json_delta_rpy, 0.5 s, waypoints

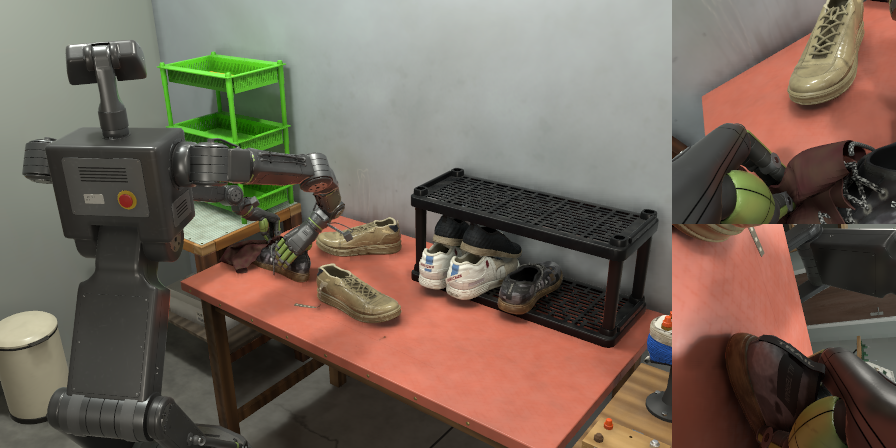R 437 -280 36, 21 53 -82, -93 36 0, 34, tips 22 26 124, 20 77 125, 4 74 126, -12 67 121, -28 69 109. L 545 -199 47, -15 -20 -97, -80 60 0, 0, tips 11 -38 124, 22 -50 126, 4 -54 128, -13 -48 122, -28 -49 109. Base. Camera -1456 -848 1024, 89 20 -40, 19 -98 -5

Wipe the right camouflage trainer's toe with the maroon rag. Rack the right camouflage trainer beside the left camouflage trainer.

{"right": {"position": {"x": 0.8, "y": -0.3, "z": -0.2}, "rotation": {"roll": -0.3, "pitch": -0.1, "yaw": -0.6}, "grip": 0.20, "thumb": {"thumb_x": -0.1, "thumb_y": 45.8, "thumb_z": -24.0}, "index": {"index_x": 0.5, "index_y": -27.3, "index_z": -7.2}, "middle": {"middle_x": 0.4, "middle_y": -19.6, "middle_z": -6.6}, "ring": {"ring_x": 0.2, "ring_y": -5.7, "ring_z": -1.4}, "little": {"little_x": 0.1, "little_y": -0.2, "little_z": 0.0}}, "left": {"position": {"x": 1.4, "y": 1.1, "z": -1.8}, "thumb": {"thumb_x": 12.0, "thumb_y": -49.8, "thumb_z": -32.4}, "index": {"index_x": -5.2, "index_y": 30.0, "index_z": -17.0}, "middle": {"middle_x": 1.4, "middle_y": 20.0, "middle_z": -11.2}, "ring": {"ring_x": 0.1, "ring_y": 0.4, "ring_z": -0.2}, "little": {"little_x": 0.2, "little_y": -0.6, "little_z": 0.0}}, "base": {"forward": 0.0, "left": -0.1, "turn_left": 0.0}}
